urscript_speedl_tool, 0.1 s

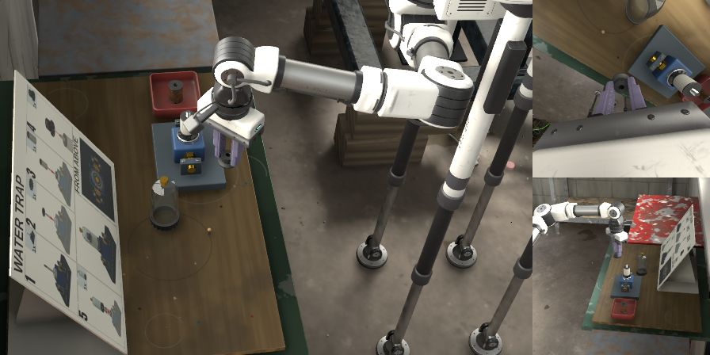R 19 1195 1063, 0 100 0, -83 0 55, 24. Base. Camera 1338, 6 76 65, 100 -7 0

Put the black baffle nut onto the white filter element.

speedl(in_tool([-0.090, 0.203, -0.076, -0.02, 0.04, -0.79]), a=5)
rq_move(226)
set_base([0.000, 0.000, 0.00])
